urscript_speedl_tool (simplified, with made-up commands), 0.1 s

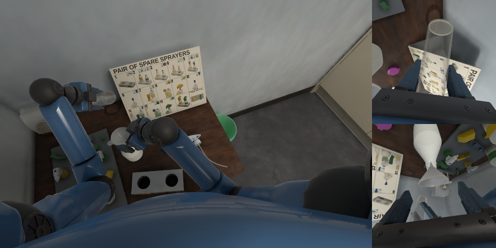R -206 587 267, -66 70 25, -37 -1 -93, 93. L -345 579 418, 15 85 50, -4 -50 87, 52. Base. Camera 830, 0 88 47, 100 0 0

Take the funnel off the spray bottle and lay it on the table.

right: speedl(in_tool([-0.001, -0.003, 0.110, 0.00, 0.00, 0.00]), a=5)
right: rq_move(3)
left: speedl(in_tool([0.000, 0.000, 0.000, 0.00, 0.00, 0.00]), a=5)
left: rq_move(140)
set_base([0.000, 0.000, 0.00])
